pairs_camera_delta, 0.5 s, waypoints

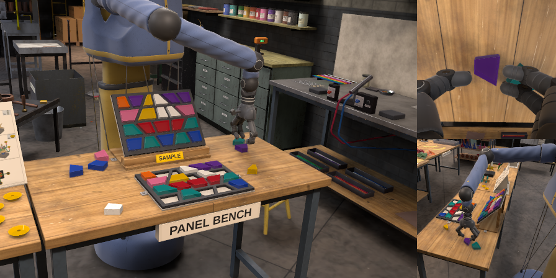R 159 7 1915, -7 94 35, -46 -34 82, 46, tips 0 -35 159, 15 34 160, -15 34 161. Base. Camera 693, 6 -94 -34

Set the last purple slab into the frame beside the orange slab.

position x=-1 y=+25 z=+7 rotation rx=+0.3 ry=+0.0 rz=+0.0 grip=+1 thumb thumb_x=+0 thumb_y=-1 thumb_z=+0 index index_x=+0 index_y=+0 index_z=+0 middle middle_x=+0 middle_y=+0 middle_z=+0 | base forward=+0 left=+0 turn_left=+0.0
